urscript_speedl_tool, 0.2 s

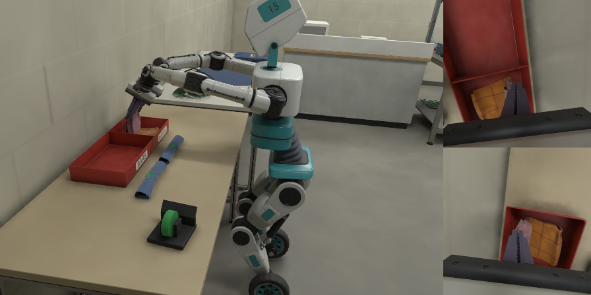R -389 636 1802, -46 88 7, 87 47 -14, 3. L -409 636 1673, -46 89 7, -87 -47 14, 3. Base. Camera 770, 2 42 91, 100 -5 0

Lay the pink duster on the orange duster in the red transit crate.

speedl(in_tool([0.001, 0.076, 0.018, -0.23, -0.02, 0.01]), a=5) # right
rq_move(255) # right
speedl(in_tool([0.000, -0.077, 0.017, 0.23, 0.02, 0.01]), a=5) # left
rq_move(247) # left
set_base([0.000, 0.000, 0.00])
